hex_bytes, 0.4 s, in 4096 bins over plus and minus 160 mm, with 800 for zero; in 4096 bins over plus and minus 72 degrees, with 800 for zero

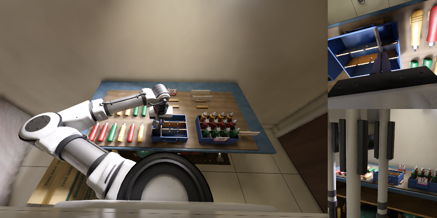R -15 552 327, 0 100 0, -100 0 3, 2. Base. Camera 1452, 0 79 61, 100 0 0

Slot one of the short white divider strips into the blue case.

7FC8019728007FB800FFF800800800
